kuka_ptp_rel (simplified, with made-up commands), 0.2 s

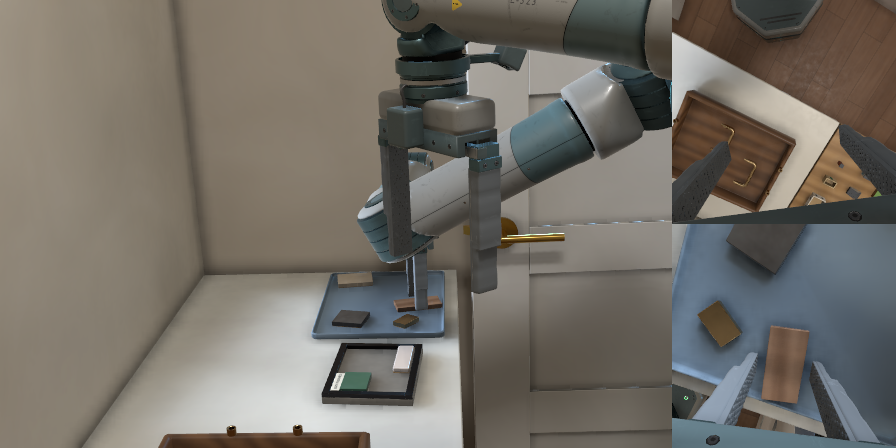R joints 57 30 110 100 118 93 -110, 153 -742 25, 0 0 -100, -40 -91 0, 62. L joints 107 9 -89 82 107 -95 74, 601 -43 398, 0 0 -100, 0 100 0, 128. Torso joints 772. Base. Camera 1104 654 706, -46 -84 -29, -86 50 -7

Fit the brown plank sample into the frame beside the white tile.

R: PTP_REL {A1 -0.02, A2 -0.03, A3 0.07, A4 -0.05, A5 0.04, A6 -0.08, A7 0.04}
